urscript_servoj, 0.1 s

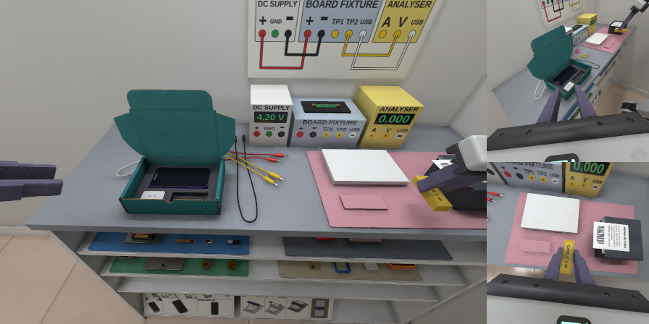R joints 56 90 -46 123 -100 79 40, 437 -420 944, 42 -5 -91, -12 -99 0, 27. L joints 45 111 -44 126 -38 39 -50, 415 286 1033, 53 -63 -57, -76 -64 0, 36. Torso joints 305. Base. Camera 154 -6 1282, 75 -5 -66, -7 -100 0
servoj([0.9746, 1.5795, -0.8036, 2.1424, -1.7523, 1.3718, 0.7017]) # right
rq_move(202) # right
servoj([0.7870, 1.9308, -0.7659, 2.2023, -0.6595, 0.6846, -0.8644]) # left
rq_move(183) # left
set_torso([0.305])
set_base([0.000, 0.000, 0.0000])

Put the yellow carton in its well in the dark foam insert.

servoj([1.0345, 1.5095, -0.7367, 2.1486, -1.6937, 1.4843, 0.6383]) # right
rq_move(216) # right
servoj([0.7864, 1.9304, -0.7649, 2.2019, -0.6601, 0.6849, -0.8635]) # left
set_base([0.000, 0.000, 0.0002])
